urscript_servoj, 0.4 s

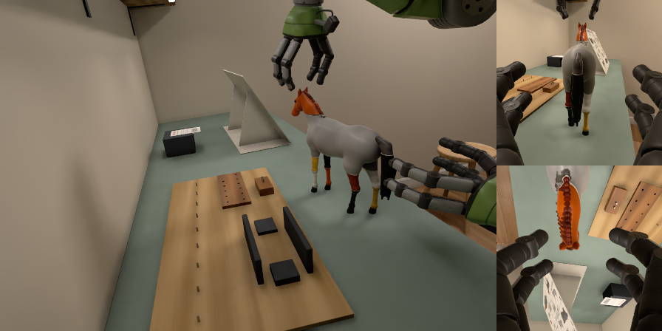R joints 18 -34 86 70 103 154 83, 414 -357 271, 4 -21 -98, 99 15 1, 62, tips 19 -39 146, 18 39 147, -18 39 146, -18 -39 146. L joints -7 -6 -13 85 135 -93 0, 352 -74 149, 19 -97 17, -98 -20 0, 110, tips 18 63 147, 18 -63 147, -18 -63 147, -18 63 147. Torso joints 836. Base. Camera 733 260 359, -24 -89 -38, -94 31 -12
servoj([0.3195, -0.5917, 1.5002, 1.2143, 1.7987, 2.6870, 1.4422]) # right
rq_move(130) # right
set_thumb([0.019, -0.039, 0.146]) # right
set_index([0.018, 0.039, 0.147]) # right
set_middle([-0.018, 0.039, 0.146]) # right
set_ring([-0.018, -0.039, 0.146]) # right
servoj([-0.1268, -0.1111, -0.2194, 1.4807, 2.3475, -1.6153, -0.0034]) # left
rq_move(33) # left
set_thumb([0.018, 0.063, 0.147]) # left
set_index([0.018, -0.063, 0.147]) # left
set_middle([-0.018, -0.063, 0.147]) # left
set_ring([-0.018, 0.063, 0.147]) # left
set_torso([0.836])
set_base([0.000, 0.000, 0.0000])

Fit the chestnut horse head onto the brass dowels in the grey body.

rq_move(129) # right
servoj([-0.1297, -0.1066, -0.2200, 1.4746, 2.3484, -1.6129, -0.0071]) # left
set_thumb([0.018, 0.062, 0.147]) # left
set_index([0.018, -0.064, 0.146]) # left
set_middle([-0.018, -0.062, 0.147]) # left
set_base([0.000, 0.000, -0.0003])
